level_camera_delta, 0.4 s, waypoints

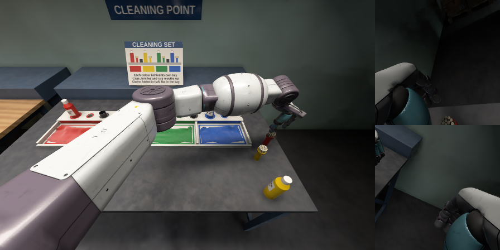R 746 378 224, 0 100 0, 20 0 98, 56, tips 22 20 153, 30 96 155, 6 96 154. L 449 481 457, 0 100 0, -89 0 -45, 61, tips 21 -17 153, 30 -99 155, 6 -99 155. Base. Head 0 46. Camera 637, 0 72 70, 100 0 0

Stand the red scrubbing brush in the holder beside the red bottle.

R500500500500500500499t500500500i500499500 L502557505500500500499t500500500i500499500m500499500 B500500500 E500500
